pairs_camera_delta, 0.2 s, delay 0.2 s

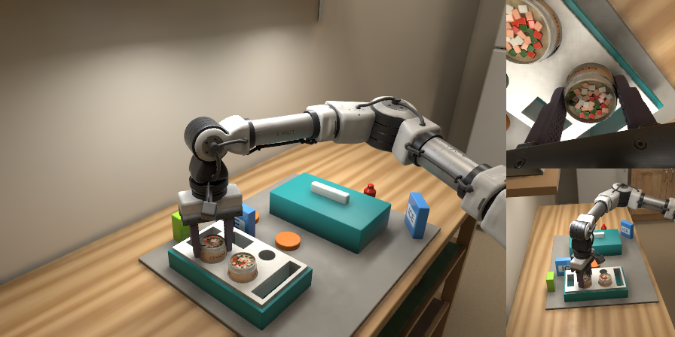R -79 152 776, 0 90 43, -95 14 -29, 51. Base. Camera 1413, 1 -90 -43

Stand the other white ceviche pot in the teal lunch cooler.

position x=+0 y=+2 z=+0 rotation rx=+0.0 ry=+0.0 rz=+0.1 grip=+15 | base forward=+0 left=+0 turn_left=+0.0
